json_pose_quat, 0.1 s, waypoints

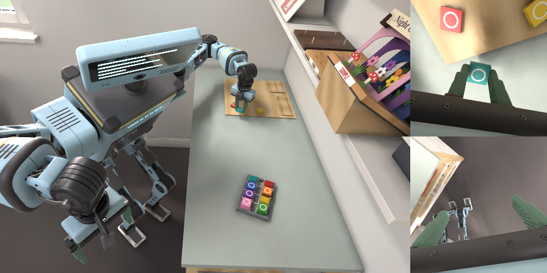R 466 -372 271, 0 0 -100, 0 -100 0, 110. L 309 490 64, 0 0 -100, 100 9 0, 33. Base. Camera 782 -451 856, -42 58 -70, 78 63 5
{"right": {"position": [0.466, -0.372, 0.271], "rotation": [0.001, 1.000, 0.000, 0.000], "gripper": 0.110}, "left": {"position": [0.309, 0.490, 0.064], "rotation": [0.001, -0.674, -0.739, -0.002], "gripper": 0.033}, "base": [0.000, 0.000, 0.000]}

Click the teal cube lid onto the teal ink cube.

{"right": {"position": [0.465, -0.371, 0.270], "rotation": [0.000, 1.000, 0.000, 0.000]}, "left": {"position": [0.362, 0.434, 0.071], "rotation": [-0.001, -0.668, -0.744, -0.001], "gripper": 0.024}}
